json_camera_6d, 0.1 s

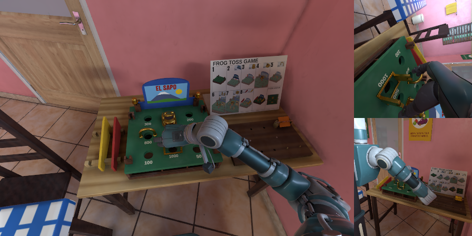R -18 87 618, -8 12 99, -99 11 -9, 94, tips 15 -8 124, 24 101 126, 6 101 125, -10 40 66, -21 39 60. Base. Head -8 50. Camera 672, 0 -64 -77
{"arm": {"position": [-0.018, 0.087, 0.618], "rotation": [0.116, 0.987, -0.111, -0.990, 0.106, -0.089], "gripper": 0.094, "thumb": [0.015, -0.008, 0.124], "index": [0.024, 0.101, 0.126], "middle": [0.006, 0.101, 0.125], "ring": [-0.010, 0.040, 0.066], "little": [-0.021, 0.039, 0.060]}, "base": [0.000, 0.000, 0.000], "head": [-0.139, 0.872]}

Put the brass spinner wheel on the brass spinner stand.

{"arm": {"position": [-0.016, 0.087, 0.617], "rotation": [0.116, 0.987, -0.109, -0.991, 0.107, -0.085], "gripper": 0.092, "thumb": [0.015, -0.006, 0.124], "index": [0.024, 0.101, 0.126], "middle": [0.006, 0.099, 0.125], "ring": [-0.010, 0.040, 0.066], "little": [-0.021, 0.039, 0.060]}, "base": [0.000, 0.000, 0.000], "head": [-0.140, 0.872]}
